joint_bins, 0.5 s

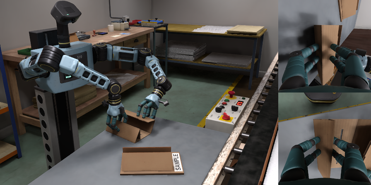R joints 115 10 -131 92 -59 52 152, 461 -23 32, 0 7 -100, -1 100 7, 21, tips 19 -17 129, 19 19 131, -19 19 130, -19 -17 128. L joints 82 47 -99 82 -39 52 -81, 529 94 61, 0 -80 -61, 0 -61 80, 27, tips 19 22 131, 19 -22 131, -19 -22 131, -19 22 131. Torso joints 596. Base. Camera 1392 -912 708, -62 70 -36, 75 66 -2

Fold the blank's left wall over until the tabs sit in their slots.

128 128 128 128 128 128 128 13 128 128 128 128 128 128 128 128 128 128 128 128 171 95 91 134 81 130 198 64 127 128 128 128 128 128 128 128 128 128 128 128 128 128 128 128
